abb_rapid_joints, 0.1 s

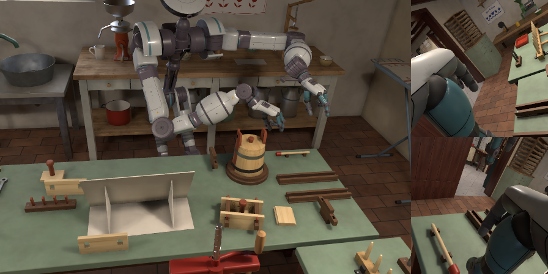R joints 67 3 -59 107 15 -75 46, 638 308 173, 16 31 -94, 84 46 29, 26, tips 21 26 153, 22 91 155, 9 54 92. L joints 108 73 -84 113 35 -59 64, 786 428 317, 39 13 -91, -90 -15 -41, 55, tips 22 -6 153, 21 -109 155, 9 -54 93. Torso joints 482. Base. Camera 1938 -729 1121, -76 37 -54, 41 91 5
T_ROB_R: MoveAbsJ [66.8,3.1,-59.0,106.5,14.7,-74.9,46.3], vmax, fine, tool0;
T_ROB_R: g_MoveTo 26.4;
T_ROB_R: Set_thumb [21.5,25.7,153.1];
T_ROB_R: Set_index [21.8,90.8,154.9];
T_ROB_R: Set_middle [8.6,54.1,92.3];
T_ROB_L: MoveAbsJ [108.4,73.4,-84.3,113.5,35.3,-59.1,64.0], vmax, fine, tool0;
T_ROB_L: g_MoveTo 54.8;
T_ROB_L: Set_thumb [21.5,-6.4,153.4];
T_ROB_L: Set_index [21.4,-109.0,154.5];
T_ROB_L: Set_middle [8.5,-54.2,92.8];
Set_torso [482.3];
Set_base [0.0,0.0,0.0];

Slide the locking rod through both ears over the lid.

T_ROB_R: MoveAbsJ [63.7,-1.4,-60.6,103.4,2.7,-80.6,59.9], vmax, fine, tool0;
T_ROB_R: g_MoveTo 26.1;
T_ROB_R: Set_thumb [21.4,25.3,153.0];
T_ROB_R: Set_index [21.5,90.6,154.9];
T_ROB_R: Set_middle [8.6,53.9,91.8];
T_ROB_L: MoveAbsJ [108.3,73.3,-84.3,113.4,35.2,-59.0,64.0], vmax, fine, tool0;
T_ROB_L: g_MoveTo 54.5;
T_ROB_L: Set_thumb [21.4,-6.4,153.4];
T_ROB_L: Set_index [21.1,-109.1,154.3];
T_ROB_L: Set_middle [8.5,-54.2,92.5];
